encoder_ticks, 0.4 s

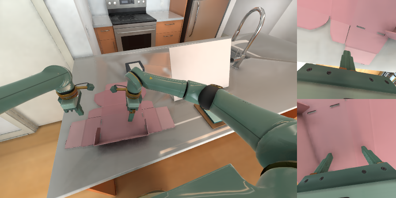R joints 66 21 -70 85 -141 99 123, 497 -43 41, 2 25 -97, 100 -10 0, 90. L joints 85 29 -91 77 114 -103 -13, 543 183 70, -1 5 -100, -100 7 1, 0. Torso joints 388. Base. Camera 125 -25 521, 65 -22 -73, -32 -95 0
2801,2285,1248,3016,443,3176,3452,90,3021,2376,1013,2923,3342,876,1900,0,388,0,0,2048

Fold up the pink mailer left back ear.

2769,2270,1246,2972,434,3129,3440,90,3001,2319,997,2831,3284,876,1854,0,388,0,0,2048
